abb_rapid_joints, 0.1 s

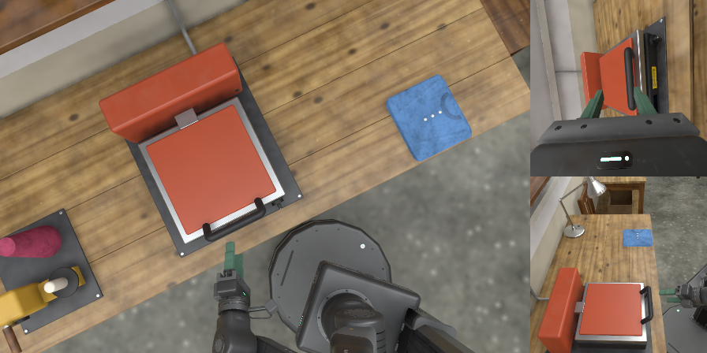R joints -20 20 129 -72 61 41, 411 -92 255, 30 -78 -55, -41 42 -81, 55. Torso joints 531. Camera 364 -219 1281, 4 -7 -100, -95 -32 -1
MoveAbsJ [-19.8,20.0,129.3,-72.4,61.0,40.8], vmax, fine, tool0;
g_MoveTo 54.9;
Set_torso [530.8];

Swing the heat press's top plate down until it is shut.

MoveAbsJ [-22.3,15.8,127.2,-67.3,64.7,34.5], vmax, fine, tool0;
